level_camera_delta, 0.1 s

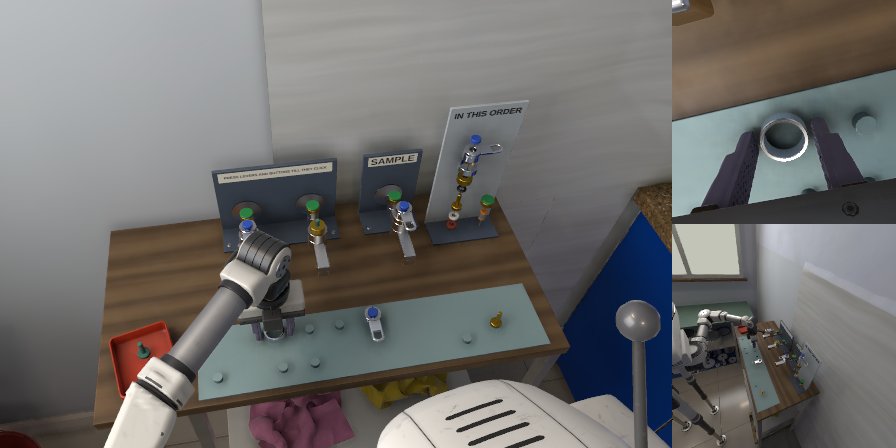R -86 905 509, 1 100 0, 98 -1 18, 46. Base. Camera 924, 2 76 64, 100 -3 0

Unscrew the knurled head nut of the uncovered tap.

R500495500500500500506 B500500500
